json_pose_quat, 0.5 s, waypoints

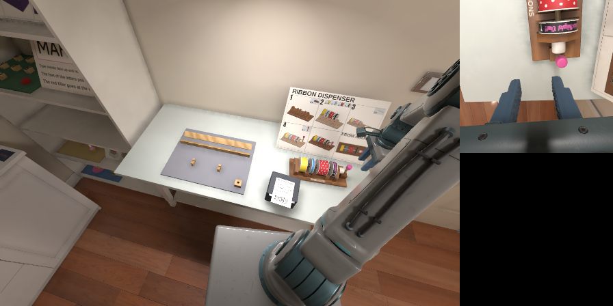R 438 -302 985, 1 1 -100, 100 -9 1, 36. Base. Camera -3 157 1567, 60 6 -80, 10 -99 0
{"arm": {"position": [0.438, -0.302, 0.985], "rotation": [0.001, 0.738, 0.674, 0.005], "gripper": 0.036}, "base": [0.000, 0.000, 0.000]}

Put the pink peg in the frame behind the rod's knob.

{"done": true}
